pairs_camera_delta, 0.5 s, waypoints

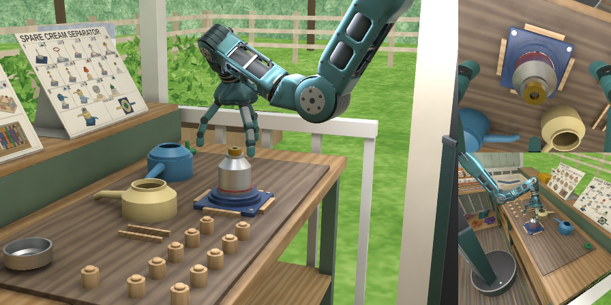R 14 -24 1367, -1 97 26, -59 21 -78, 146, tips 0 -82 153, 70 40 153, -70 41 152. Base. Camera 491, 0 -97 -26

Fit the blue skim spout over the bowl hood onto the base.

position x=-68 y=-134 z=+44 rotation rx=+2.9 ry=-32.8 rz=-9.7 grip=+1 thumb thumb_x=+0 thumb_y=+0 thumb_z=+0 index index_x=+0 index_y=+0 index_z=+0 middle middle_x=+0 middle_y=+0 middle_z=+0
